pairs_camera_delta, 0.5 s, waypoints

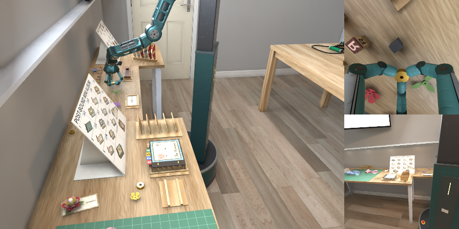R -385 -195 1661, -1 86 52, 52 45 -73, 19, tips 0 -18 135, 15 9 135, -15 9 135. Base. Camera 709, 1 -86 -52

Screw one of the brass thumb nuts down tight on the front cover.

position x=+42 y=+13 z=-120 rotation rx=+0.3 ry=-23.6 rz=-14.4 grip=-15 thumb thumb_x=+0 thumb_y=+7 thumb_z=-4 index index_x=-10 index_y=-6 index_z=-7 middle middle_x=+11 middle_y=-6 middle_z=-7 | base forward=+0 left=+0 turn_left=+0.0
